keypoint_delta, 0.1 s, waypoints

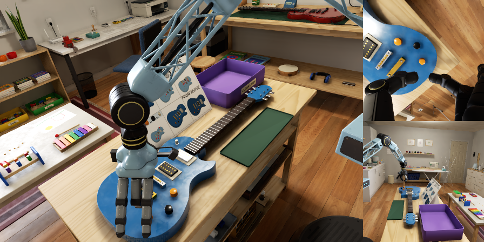R -169 543 441, -8 99 -7, -5 -8 -100, 22, tips 0 -24 157, 30 124 157, 0 22 160, -30 124 157. Camera 698, -7 57 82, 99 12 0

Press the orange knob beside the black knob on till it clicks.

R560441508436492525437480458t500482508i500500500m500518508r500500501
